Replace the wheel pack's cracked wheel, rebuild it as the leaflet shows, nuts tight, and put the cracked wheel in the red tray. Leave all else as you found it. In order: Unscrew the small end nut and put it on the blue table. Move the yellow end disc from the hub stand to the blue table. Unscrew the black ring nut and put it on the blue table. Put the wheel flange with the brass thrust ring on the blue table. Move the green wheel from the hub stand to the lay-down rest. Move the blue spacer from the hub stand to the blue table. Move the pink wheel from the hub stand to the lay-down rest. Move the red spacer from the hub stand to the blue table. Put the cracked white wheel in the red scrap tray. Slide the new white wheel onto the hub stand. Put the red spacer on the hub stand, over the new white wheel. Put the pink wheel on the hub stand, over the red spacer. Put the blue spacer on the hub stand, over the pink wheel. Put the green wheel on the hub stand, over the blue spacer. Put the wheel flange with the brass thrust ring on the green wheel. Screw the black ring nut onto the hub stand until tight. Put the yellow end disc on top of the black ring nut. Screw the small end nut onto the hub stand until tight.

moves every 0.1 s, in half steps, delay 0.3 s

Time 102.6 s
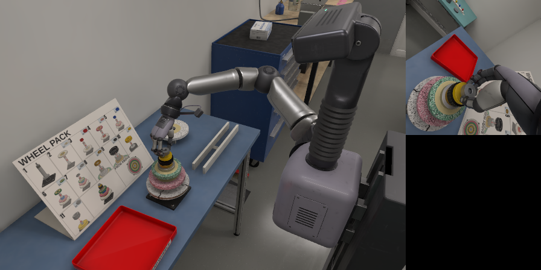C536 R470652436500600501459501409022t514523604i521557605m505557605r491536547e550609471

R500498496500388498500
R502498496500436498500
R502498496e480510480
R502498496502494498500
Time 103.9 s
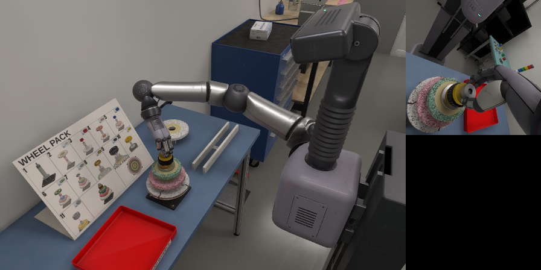C536 R470652436500600500548500412025t513521604i521558605m505559605r491536547e529614455

R504498500500626500500i499504500m500503500r500498505
R504496498500636502500i499502500r500498506e606472567
R502496496498638502500r500499505
R502496496498636502500r500500504
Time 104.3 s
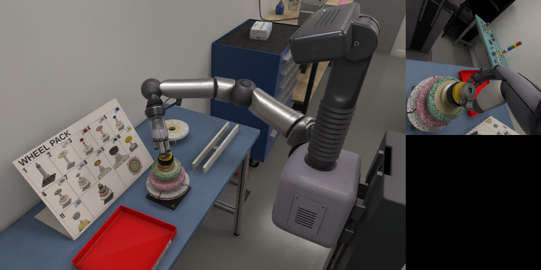C536 R470652436501600501503501400034t512517604i521563605m505563605r491535547e542611466

R502496496498628502500r500500503
R501496494498618502500
R501498494498610502500
R500498496498606502500e504392425
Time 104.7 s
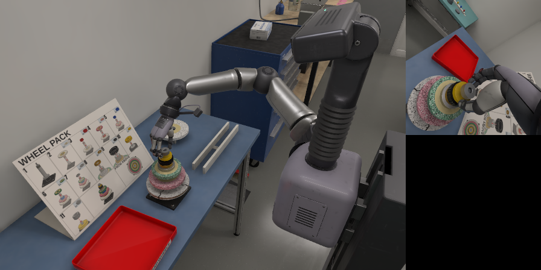C536 R470652436501600501426502433037t512514604i520564605m505564605r491534554e558601472

R500498498500606502500
R500498500500610500500e472410392
R500498500500622500500
R498498500500632502500e440450380
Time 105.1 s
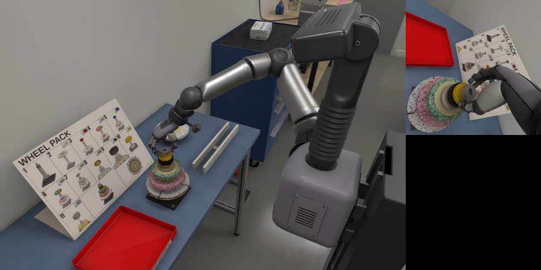C536 R470652435501600500400501495037t512514604i520564605m505564605r491534555e559582459

R498496498502638502500
R500498496502640502500e424500398
R500498496500640500500
R501500494500638500500
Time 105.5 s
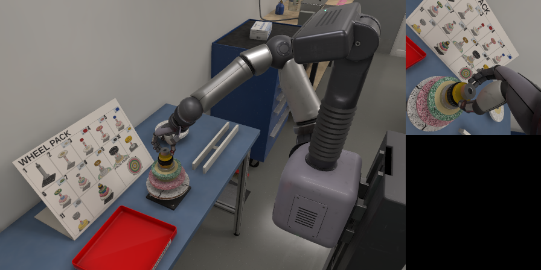C536 R470652436500600499425501566037t512514604i520564605m505564605r491534555e550571438

R501500494500638500500e417554445
R501502492500620498500
R501502494500574498500
hold
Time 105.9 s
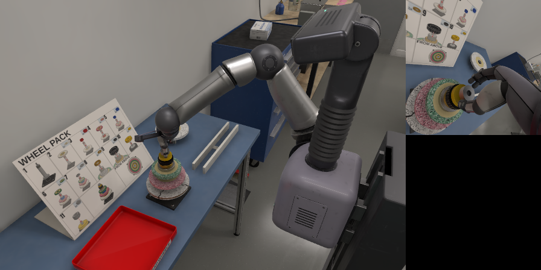C536 R470651436499600500503500600037t512514604i520564605m505564605r491534555e536577424

R502498498500506500500
hold
hold
Rt500507500i500494500m500493500
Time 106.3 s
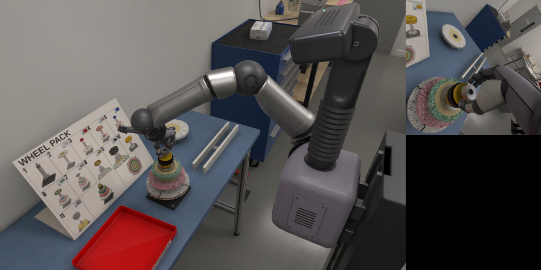C536 R470652435500600500545500589037t512514604i520564605m505564605r491534555e530582422

R502500500500498500500t500512500i500489500m500489500
R502500500500496500500t500506500i500494500m500494500
R502498498500492500500t501506499i500499500m500498499
R502498498500484500500t501514496i499497499m500495497r500500498
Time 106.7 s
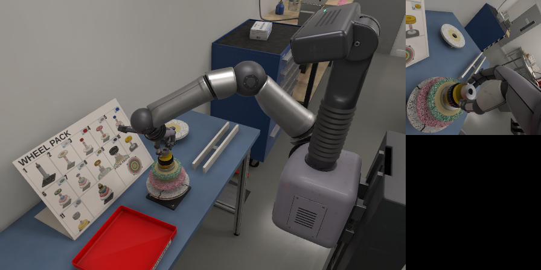C536 R470652435500600500545500590027t512519604i520559605m505559605r491534555e530582422

R500498498500470500500t502523492i499492497m500490495
R500498500500434500500r500500497e538466520
R502498502500394500500t501522492i499489497m500488496
R502496502500370502500t500519494i499491498m499490497r500500498e579450558
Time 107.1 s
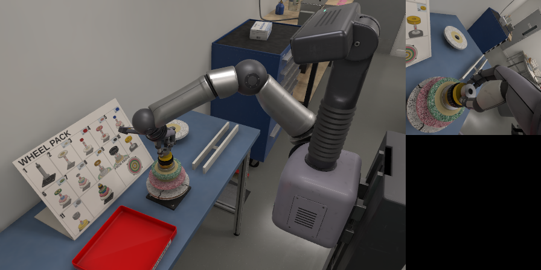C536 R470652435500600500536500593023t514522604i520557605m505558605r491534554e532580422

R502496500500360500500t501521493m499489497r500500498
R500498500500358500500t501523492i499491498m499489496r500500498
R500498500500358500500r500500498e579502608
R502498500498364500500r500501498
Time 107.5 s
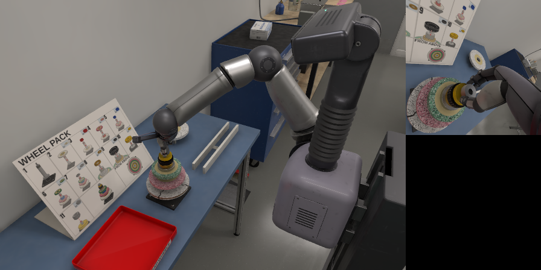C536 R470652435500600500464500593022t514522604i520556605m505557605r492534551e544572431

R500498500498370500500
R500498500500378502500e547582628
R500498500500386502500t500523492r500501498
R500498500498390502500t499519494i499492498m501491497
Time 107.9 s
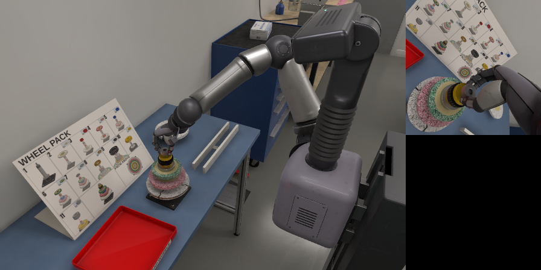C536 R470652435501600499406501534022t514522604i520556605m504557605r491535549e557575450

R498498500500390500500t499517495i499494498m501492497
R498498500500388500500t499519494i499492498m500491497r500501499e478608551
R498498500500380500500t499522493m500490496
R498498500498370500500t499523492i498491498m499489496
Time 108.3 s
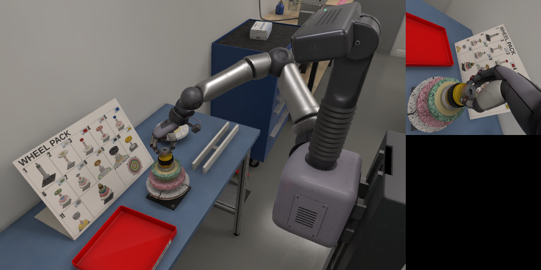C536 R471652435501600500407501464022t514522604i520556605m505557605r491536547e560594469

R498498498498362500500i498490497
R498498498498358498500
R498500498498356498500
R498500496500358498500e385528408
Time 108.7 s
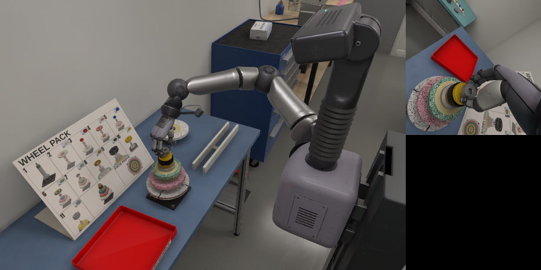C536 R471652436500600501459501409022t514523604i520557605m505558605r491536547e550608470

R500498496500388498500
R500498496500436498500
hold
hold
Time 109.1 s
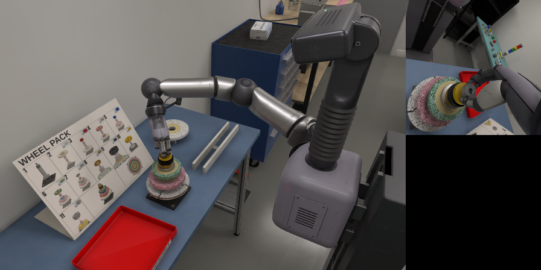C536 R470652436500600500541500409022t514523604i520557605m504558605r491536547e531613457

hold
R500498496502504500500t499515495i499492498m500491497
R500498496502510500500t500504499i500498499m500497499
R500498496500528500500t500499500i500501500m500501500
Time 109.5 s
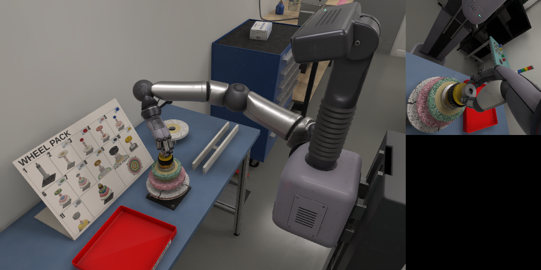C536 R470652436500600500551500414022t513523604i520557605m504558605r491536547e529613454

R500498496500550500500t500498500i500503500m500502500
R500498498500584500500t500498500i500504500m500504500
R502498498502614500500t500496500i500504500m500505500
R504498498500632500500t500494500i500505500r500499504e603478573
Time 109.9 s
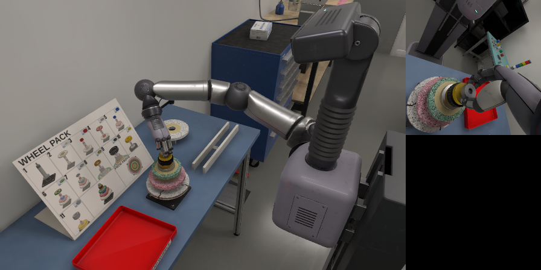C536 R470652436500600500537500407026t513520604i520559605m504559605r491536547e532613458

R504498498498636500500i500503500
R502498496498636502500t500497500m501501500r500499504
R502496496498632502500r500499505e580438515
R501496494498624502500
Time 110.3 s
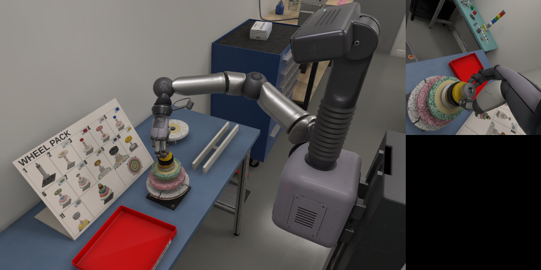C536 R470652436501600501462501407036t513516604i520564605m505564606r492535549e548609470

R502496496498616502500r500499504
R500498496498612502500
R500498498500612502500
R500498498500612500500
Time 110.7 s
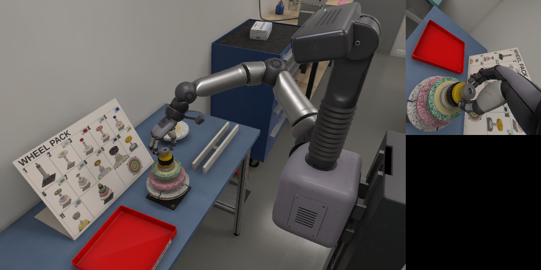C536 R470652436501600500408501462037t513514604i520564605m505564606r492534554e560595469

R500498498500620500500
R500498500500630500500
R498496500502638502500
R498496498502640502500e429492385
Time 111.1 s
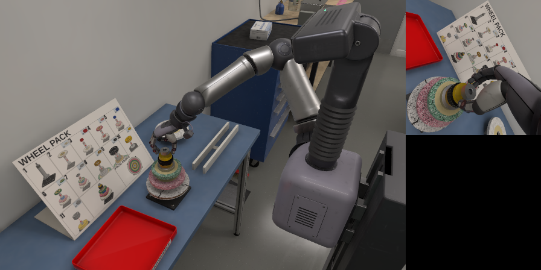C536 R471652435501600499405501531037t513514604i520564605m505564606r492534555e557575450

R500498496502640502500
R502502496500638500500e419536427
R502502496500638500500
R501502494500632498500e421562463
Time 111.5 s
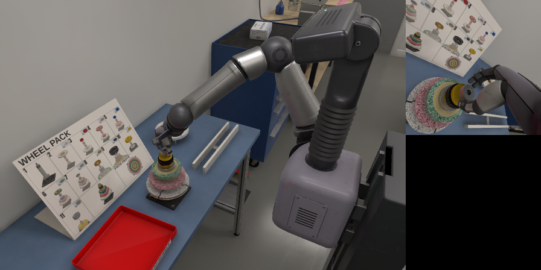C536 R470651436499600500462500593037t513514604i520564605m505564606r492534555e545571428

R501500492500594498500
hold
R502500498500514500500
hold
